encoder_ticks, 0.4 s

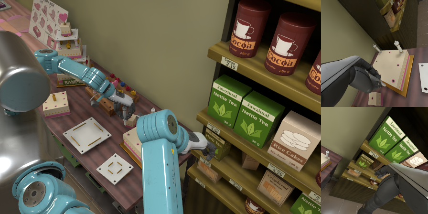R joints 126 76 -75 128 84 -97 59, 449 -331 397, 0 0 -100, 98 -18 0, 96, tips 15 -12 123, 21 106 124, 4 106 125. L joints 80 45 -74 125 48 -74 50, 500 112 174, 0 1 -100, -88 48 1, 5, tips 15 -36 124, 24 -55 126, 6 -57 125. Torso joints 187. Base. Camera 112 -629 1007, 45 58 -68, 81 -59 3
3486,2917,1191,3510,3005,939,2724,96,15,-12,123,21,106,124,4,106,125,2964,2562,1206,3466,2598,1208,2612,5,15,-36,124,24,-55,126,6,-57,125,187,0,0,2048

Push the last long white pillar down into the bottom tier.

3485,2918,1191,3510,3006,940,2723,96,15,-12,123,21,106,124,4,106,125,2930,2520,1182,3429,2563,1253,2578,0,16,-47,120,23,-48,123,6,-51,123,187,0,0,2048
